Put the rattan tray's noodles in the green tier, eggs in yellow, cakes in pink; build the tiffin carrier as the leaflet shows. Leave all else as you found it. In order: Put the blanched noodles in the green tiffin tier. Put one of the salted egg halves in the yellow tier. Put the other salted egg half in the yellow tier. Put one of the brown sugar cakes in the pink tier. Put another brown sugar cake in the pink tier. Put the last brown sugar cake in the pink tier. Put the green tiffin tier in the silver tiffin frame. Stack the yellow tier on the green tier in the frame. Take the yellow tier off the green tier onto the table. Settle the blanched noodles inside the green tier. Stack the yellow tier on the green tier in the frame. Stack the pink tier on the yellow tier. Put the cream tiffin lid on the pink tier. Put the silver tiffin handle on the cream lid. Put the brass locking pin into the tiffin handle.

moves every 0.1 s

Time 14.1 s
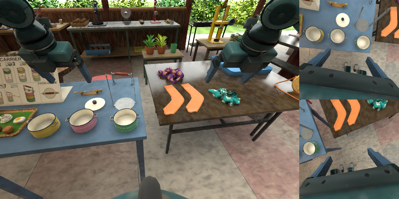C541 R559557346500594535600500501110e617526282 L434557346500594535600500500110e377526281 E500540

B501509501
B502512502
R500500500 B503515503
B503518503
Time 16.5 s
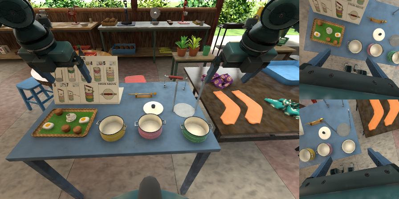C541 R559557346500594535600500501110e615526283 L434557346500594535600500500110e375526281 E500540

B506535506
B506534506
B505532506
B505530505
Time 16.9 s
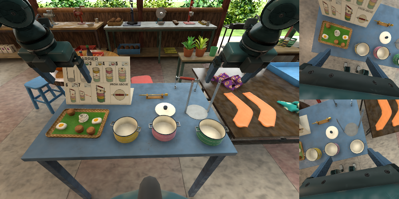C541 R559557346500594535600500501110e617526282 L434557346500594535600500500110e377526281 E500540

B505527505
B505525505
B504523504
B503521503
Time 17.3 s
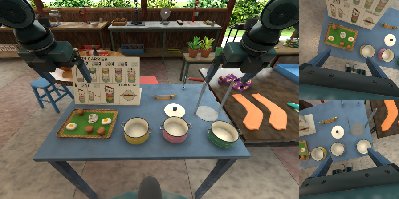C541 R560557346500594535600500500110e617526282 L434557346500594535600500500110e377526281 E500540

B503518503
B503515503
B502512502
B502510502
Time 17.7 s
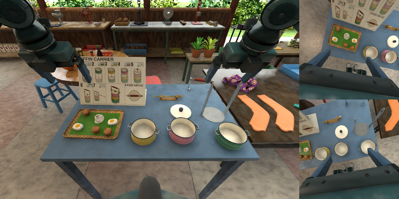C541 R560557346500594535600500500110e616526282 L435557346500594535600500500110e377526281 E500540

B501507501
hold
hold
hold
